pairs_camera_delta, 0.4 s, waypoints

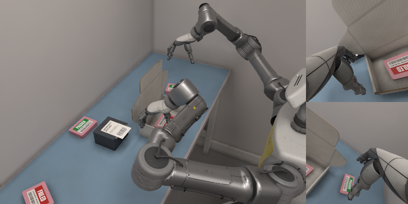R 139 -214 1306, 0 79 61, -90 -27 35, 104, tips 9 -10 133, 25 112 135, 7 113 135, -11 113 131. L 14 95 1104, 0 79 62, 97 15 -18, 93, tips 10 4 134, 25 -106 135, 6 -106 136, -11 -106 131. Base. Camera 884, 0 -79 -61

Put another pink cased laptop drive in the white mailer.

R: position x=+0 y=+0 z=+0 rotation rx=+0.0 ry=+0.1 rz=-0.1 | L: position x=-66 y=+77 z=-96 rotation rx=-0.4 ry=-10.1 rz=-7.8 grip=+1 thumb thumb_x=+0 thumb_y=+0 thumb_z=+0 index index_x=+0 index_y=+0 index_z=+0 middle middle_x=+0 middle_y=+1 middle_z=+0 | base forward=+0 left=+0 turn_left=+0.0
